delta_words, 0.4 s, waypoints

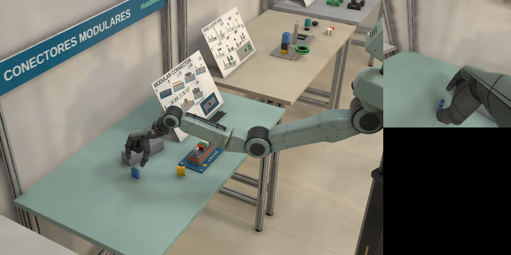R -237 1240 1654, -22 95 -24, -77 -2 63, 36, tips 20 18 149, 19 94 150, 8 52 89, -13 48 79. Base. Camera 1335, 0 55 84, 100 1 0

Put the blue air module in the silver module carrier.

R left 4 down 6 tipnear 2t500499500i500501500m500500500r500500500 B500500500
